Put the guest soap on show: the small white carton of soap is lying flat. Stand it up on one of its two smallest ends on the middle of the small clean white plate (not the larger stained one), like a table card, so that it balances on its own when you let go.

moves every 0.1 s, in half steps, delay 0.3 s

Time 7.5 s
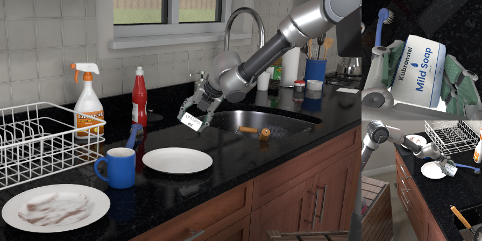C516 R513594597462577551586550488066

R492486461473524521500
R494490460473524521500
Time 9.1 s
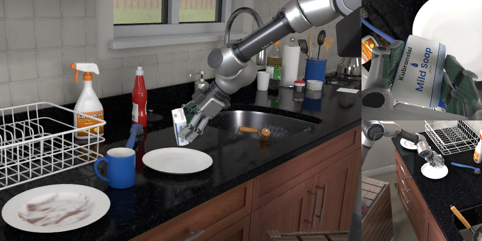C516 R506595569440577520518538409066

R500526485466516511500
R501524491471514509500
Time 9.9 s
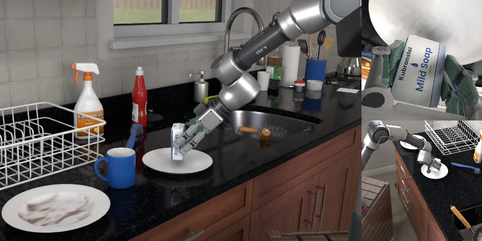C516 R504605563432573506493501400066

R501496497
R502500493
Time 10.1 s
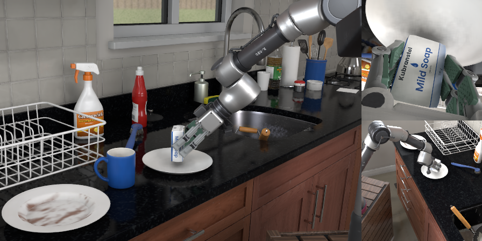C516 R505606564431572505492500400066

R503504491
R503504491
R504504492
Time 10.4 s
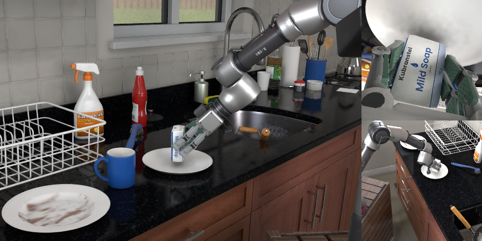C516 R505606564431573505493500400066

R504506492499500503500
R505506494
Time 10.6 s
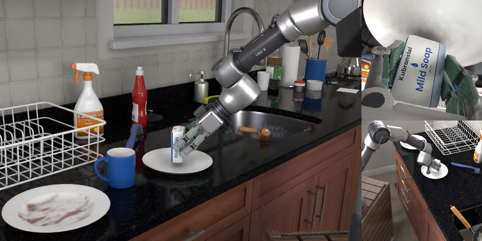C516 R505607563431572505493500400066

R503506497
R501504497
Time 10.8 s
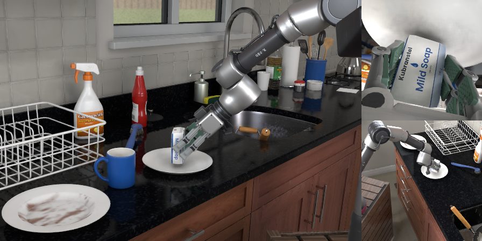C516 R505608562431572505493500400066

R501504497
R501504497
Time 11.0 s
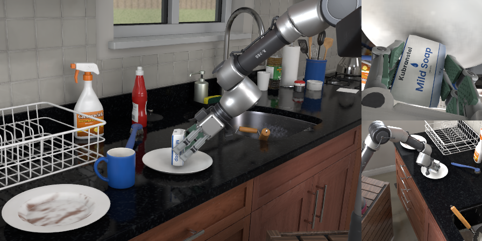C516 R505609562431572505492500400066

R501496497
hold
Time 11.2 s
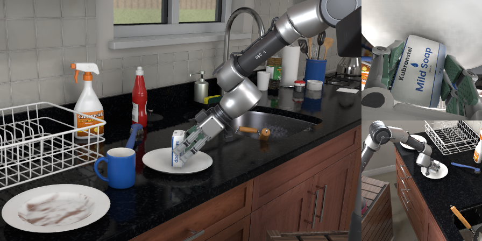C516 R505610562431572505493500400066

hold
R502496499
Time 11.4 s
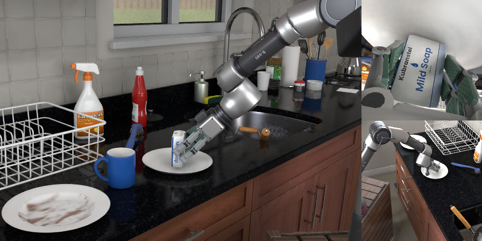C516 R505610562430572505493500400066

hold
hold
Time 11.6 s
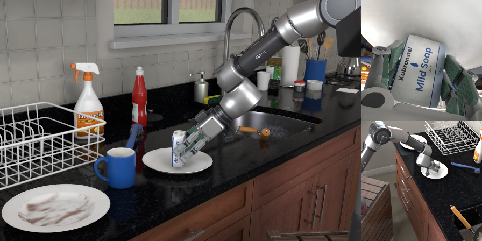C516 R505610561430572505493500400066

R501496497500500500517
hold
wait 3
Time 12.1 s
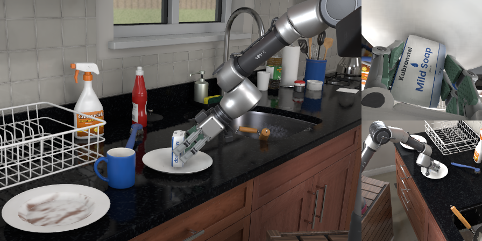C516 R505610562431572505493500400066

hold
R508490498502500499529
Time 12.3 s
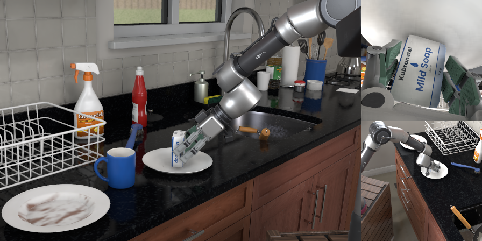C516 R505610561431572505493499400082

R520478498
R537454497
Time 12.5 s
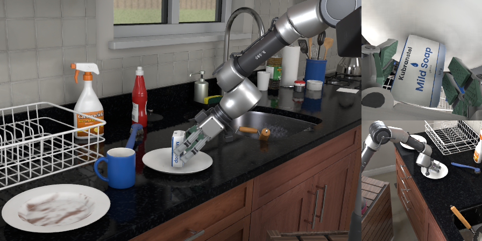C516 R505610561431572505493499400083

R555430495
R563414493
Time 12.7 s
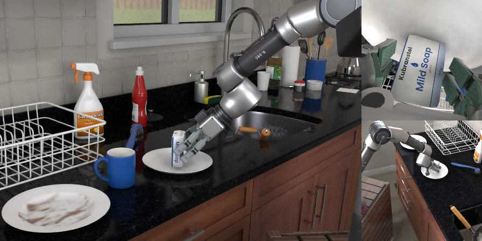C516 R505610561431572505493500400086

R559414494
R544428494
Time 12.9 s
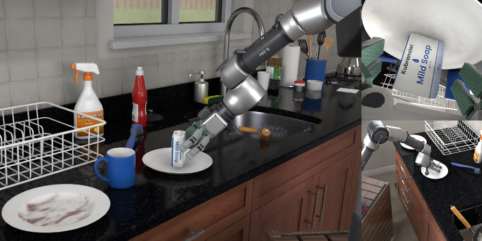C516 R507607561431572505493500400112

R530448497
R516468497
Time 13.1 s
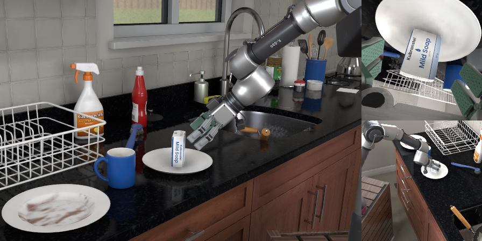C516 R515598561431572505493500400112

hold
hold
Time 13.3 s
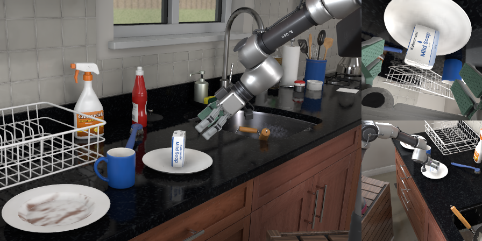C516 R520590560431572505493500400112

hold
hold
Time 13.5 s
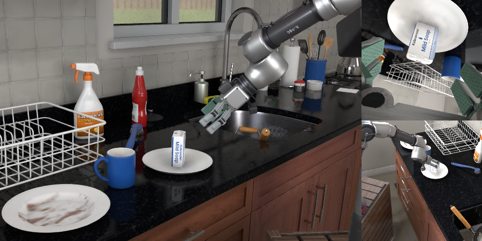C516 R522587560431572505492500400112

R502496499
hold
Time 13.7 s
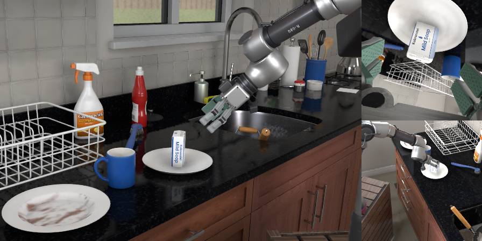C516 R522587560431572505492500400112

hold
hold
hold
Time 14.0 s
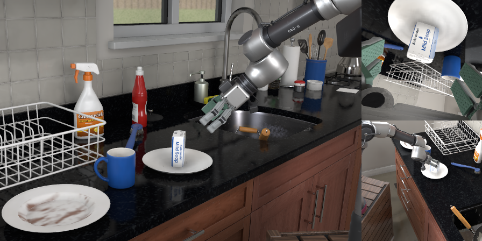C516 R522587561431572505492500400112

hold
hold
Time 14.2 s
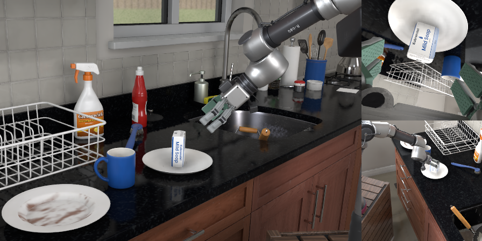C516 R522587561431572505492500400112

hold
hold
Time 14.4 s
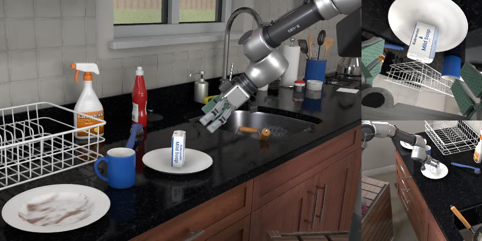C516 R522587561431572505492500400112

hold
hold
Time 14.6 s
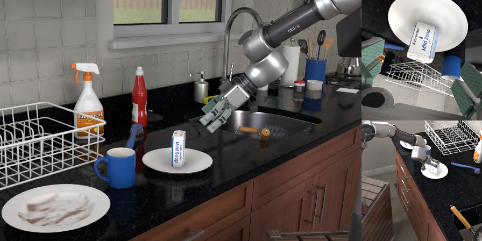C516 R522587561431572505493500400112

hold
hold
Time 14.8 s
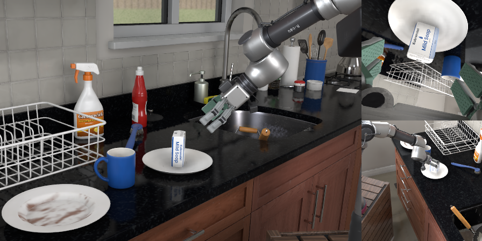C516 R522587561431572505493500400112

done
